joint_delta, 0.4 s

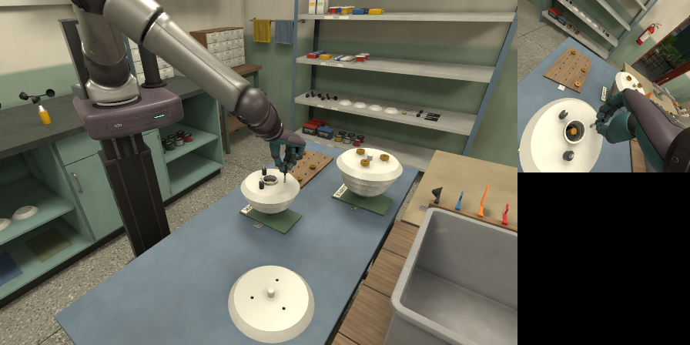R joints 6 58 41 91 9 30 -87, 489 305 178, 0 4 -100, -10 99 4, 5, tips 15 37 124, 24 57 125, 6 58 125, -10 42 56, -22 42 51. Torso joints 832. Base. Camera 1017 -152 577, -70 49 -51, 59 81 -3

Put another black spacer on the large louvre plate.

R498538495495491473482495t501508497i499496498m499496498r500500500l500500500 B500500500
